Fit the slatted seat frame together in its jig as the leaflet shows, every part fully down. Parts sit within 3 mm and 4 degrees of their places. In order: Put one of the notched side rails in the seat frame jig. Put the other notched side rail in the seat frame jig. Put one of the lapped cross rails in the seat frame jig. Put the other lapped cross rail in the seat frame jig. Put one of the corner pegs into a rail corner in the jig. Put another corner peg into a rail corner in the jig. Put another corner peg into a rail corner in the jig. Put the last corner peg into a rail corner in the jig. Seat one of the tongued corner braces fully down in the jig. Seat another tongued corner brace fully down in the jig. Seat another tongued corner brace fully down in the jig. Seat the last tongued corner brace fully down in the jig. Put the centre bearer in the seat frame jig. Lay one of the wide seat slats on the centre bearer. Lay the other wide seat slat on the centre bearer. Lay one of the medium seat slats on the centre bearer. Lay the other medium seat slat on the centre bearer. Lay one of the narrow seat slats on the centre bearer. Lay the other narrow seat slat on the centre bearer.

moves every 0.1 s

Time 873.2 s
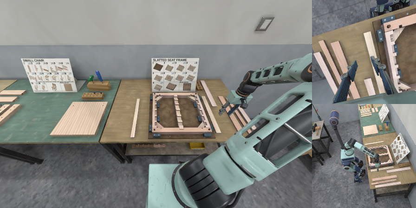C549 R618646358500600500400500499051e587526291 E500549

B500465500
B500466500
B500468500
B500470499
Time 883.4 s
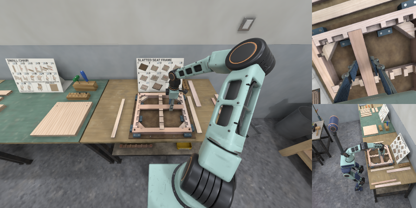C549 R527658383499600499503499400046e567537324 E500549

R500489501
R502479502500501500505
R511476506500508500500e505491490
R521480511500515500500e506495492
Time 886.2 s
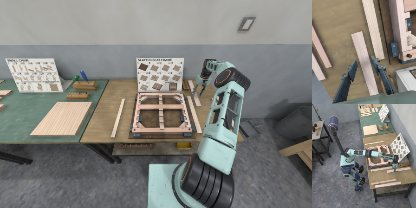C549 R589659418500600500400500498051e574565335 E500549

hold
hold
R499505501
R499510501
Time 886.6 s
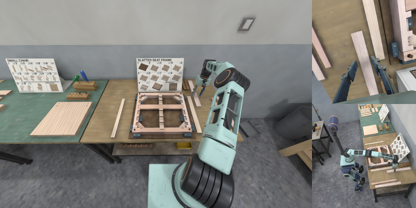C549 R589661419500600500400500498051e574565335 E500549

R499514501
R500515501
R500512501
R500508500
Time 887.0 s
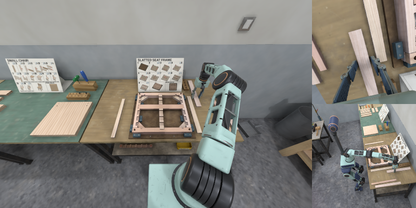C549 R588666419500600500400500498051e574569336 E500549

hold
hold
hold
R500500500500500500481
hold
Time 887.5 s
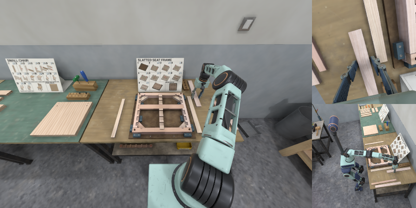C549 R588667419500600500400500498051e574569336 E500549

hold
hold
hold
hold
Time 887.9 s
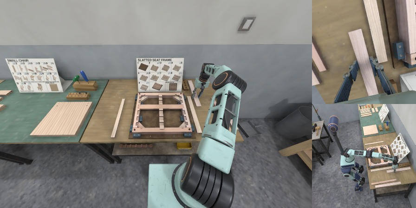C549 R588667419500600500400500498041e574569336 E500549

hold
hold
R500491500
R499480499
R494465497500503500500
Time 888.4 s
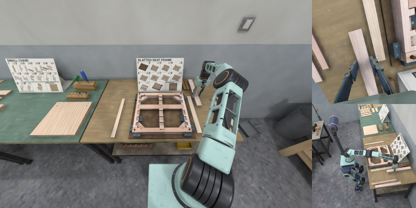C549 R588661418500600500400500498041e574566336 E500549

R487457494500506501500
R474464488500511501500
R465477483500516500500
R460489481500518500500e488465487
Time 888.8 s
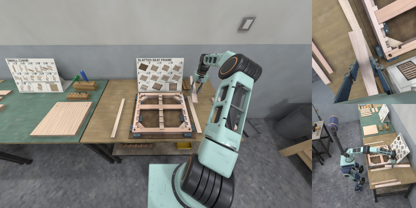C549 R576648413501600500402501518041e571550331 E500549

R460496480500517501500
R460500480500517501500
R460499481500518501500
R459499481499518501500
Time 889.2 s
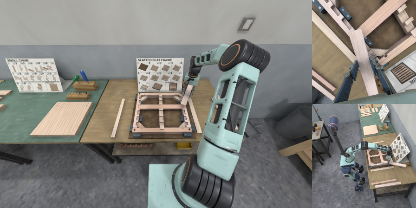C549 R559648404500600500410500544041e564538326 E500549

R459500480499518500500
R460500480500518500500
R460499481500518500500
R460499481500518500500
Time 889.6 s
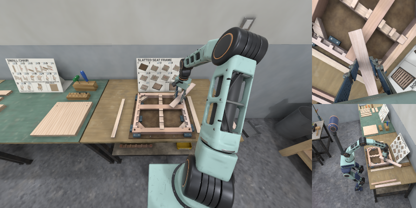C549 R542648395501600500425501567041e553530323 E500549

R459499480500518501500e480486492
R460499480500517501500e481488492
R460499480500517500500e478489493
R459500480500518500500
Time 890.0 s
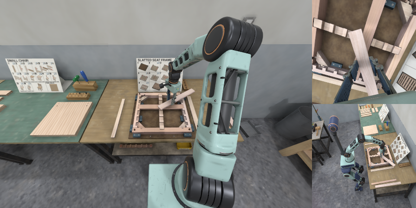C549 R526648387500600500443500582041e544524319 E500549

R459500480500518500500
R461500480500518500500
R460499481500518500500
R460499481500517500500
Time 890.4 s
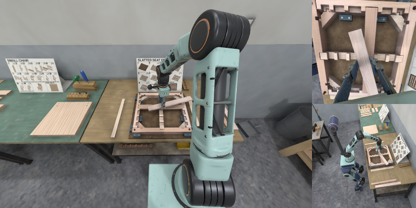C549 R509648378501600500468500595041e533521316 E500549

R459500480500517500500
R462502481500516500500
R466505483500515500500
R477507489500510500500
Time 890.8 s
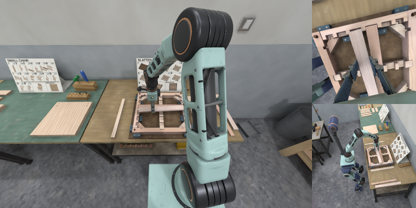C549 R492649369501600500494500600041e523519313 E500549

R488509494500505501500
R496506498500502501500
R499502499500501500500
hold
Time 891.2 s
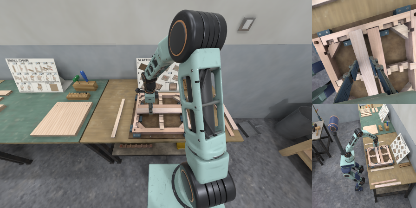C549 R490651368500600500497500600041e520520313 E500549

hold
R503503500506500498500
R504507500511500497500
R501507498509500497500
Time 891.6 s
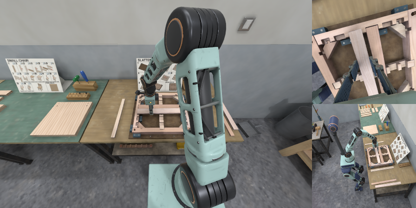C549 R491654368502600510497491600041e518519311 E500549

R499505499
R497503500
R496502500
R497501500500500501500
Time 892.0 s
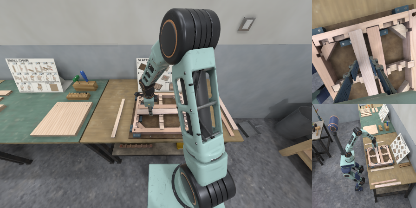C549 R490655367503599511498489599041e515519310 E500549

R499502500500500502500
R499502498
R500501497499500500500
R500501498496500500500e507504507
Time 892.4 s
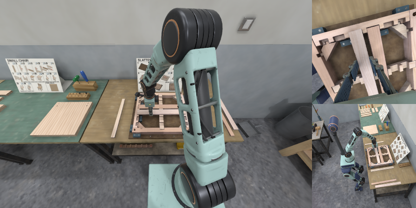C549 R490656367502600510498490599041e517519311 E500549

R500502500492500500500
R500504501492500500500
R501505501494500500500
R501504501497501500500
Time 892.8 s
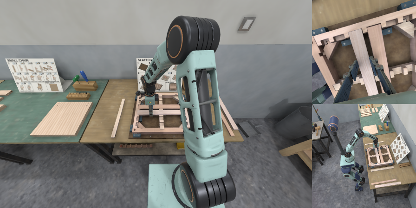C549 R490657367501600499498501600041e520523316 E500549

R501504501
hold
R500501500500500500500
hold
hold
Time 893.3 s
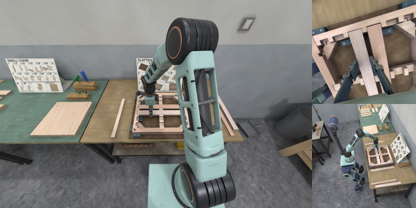C549 R490658368502600499498501600041e519523317 E500549

R500502500500500500510
R500502500500500500505
hold
hold
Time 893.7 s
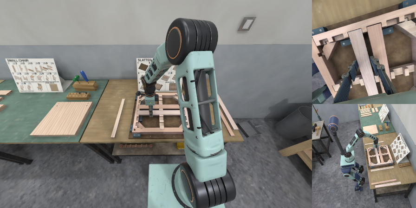C549 R490658368502600499498501600046e519524317 E500549

hold
hold
R501489500
R504479500500499500496
R515475498500492500500
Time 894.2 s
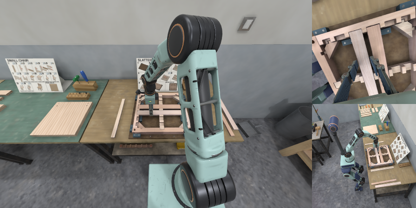C549 R491654368502600499497501600044e521521315 E500549

R527479497500485500500
R535487496500482501500
R537496495499481500500
R536500495499480500500
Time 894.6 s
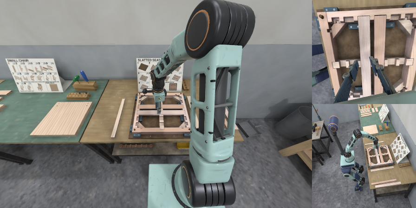C549 R504648366501600499472501596042e530516310 E500549

R535500496499480500500
R536500496500481500500
R536500496500481500500
R536500495500481500500e524498494
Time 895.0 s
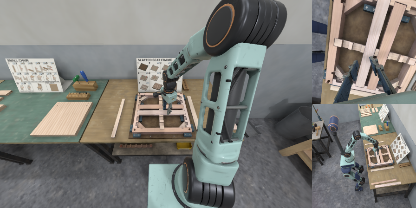C549 R520648365501600500445501584042e539514307 E500549

R537500495500481500500
R537500496500481500500
R536500495499480500500
R536500495500480500500
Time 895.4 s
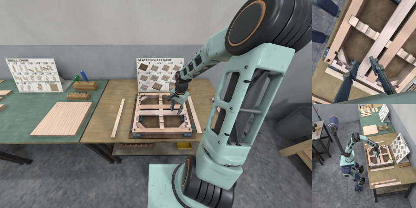C549 R536648363500600499423500564042e549514304 E500549

R536500496500481499500
R536500496500481499500
R536500495500481500500
R536500495500481500500
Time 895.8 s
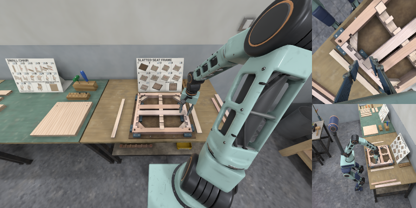C549 R549648361500600500410500543042e557514301 E500549

R536500495500480500500
R536502496500480500500
R536505496500481499500e524507494
R532516496500483499500e525511501
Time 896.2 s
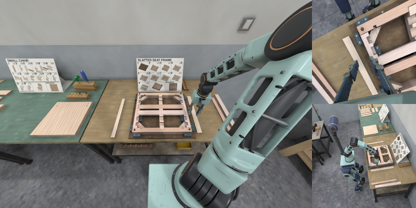C549 R567649359500600500401500511042e567516298 E500549

R527526496500486500500
R517526498500492500500
R506519499500497499500
R500509500
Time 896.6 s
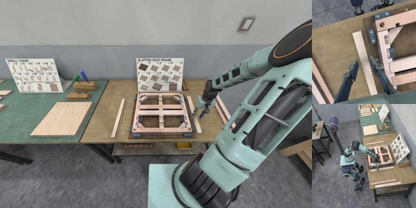C549 R574659358500600500400500497042e574522302 E500549

R500503500
hold
hold
R500503500
R500507499
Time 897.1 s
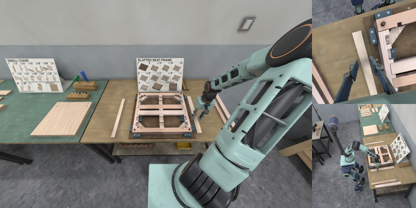C549 R575660358500600500400500497042e574522303 E500549

R500511499
R501511499
R501511500
R500509501
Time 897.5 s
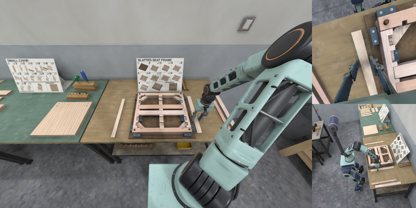C549 R575664358500600500400500497042e575525305 E500549

R500507500
R500504500
R500502500
hold
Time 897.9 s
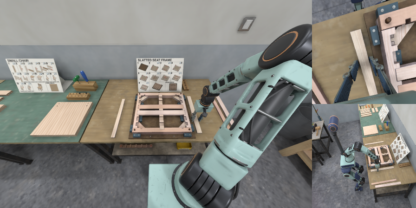C549 R575667358500600500400500497042e575526307 E500549

hold
R500500500500500501482
hold
hold
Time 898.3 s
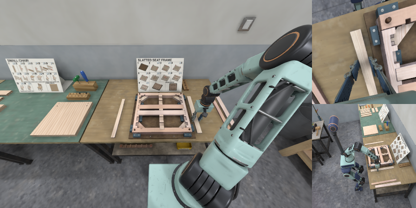C549 R575667358499600500400499497033e576526306 E500549

hold
hold
hold
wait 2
R500490500
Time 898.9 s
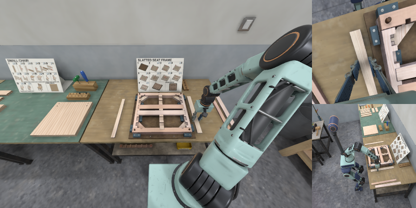C549 R575667358499600500400499497033e576526306 E500549

R499477500
R495462499500496500500
R491455499500491500500
R486466499500486500500
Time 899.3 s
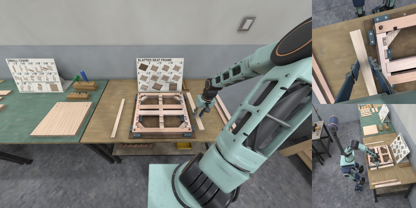C549 R573653358500600500400500491033e572518298 E500549

R481482499500482500500
R480495499500481500500
R480498500500481500500
R479500500500481500500e501501500
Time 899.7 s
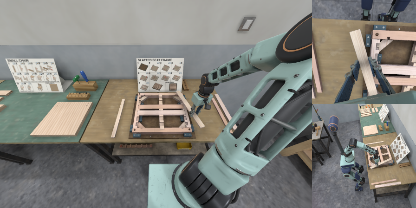C549 R565648358500600500407500464033e569516296 E500549

R479500499500481500500
R480500499500481501500
R480500499500480501500
R480500499500481500500
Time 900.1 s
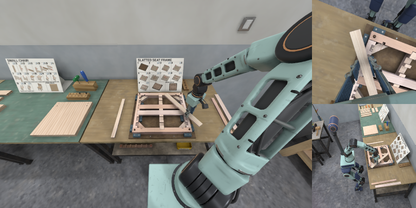C549 R556648357500600500422500438033e569516296 E500549

R479500499500481500500
R479499499500481500500
R480500499500481501500
R480500499501481501500
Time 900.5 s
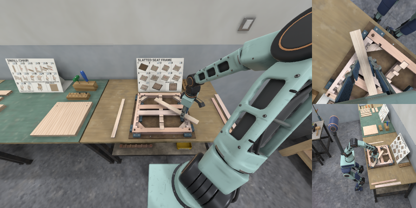C549 R547648356500600499443500418033e568516298 E500549

R480500499501481500500
R479500499500481500500
R479500499500481500500
R480500499500481501500
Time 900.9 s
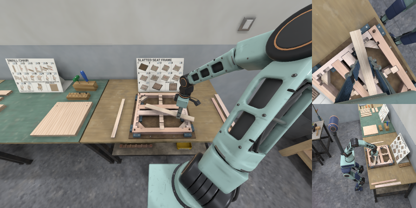C549 R538648356500600500469500405033e566517299 E500549

R480500499500481501500
R481502499500482500500e503506508
R482504499500483500500e502507510
R488508499500488501500
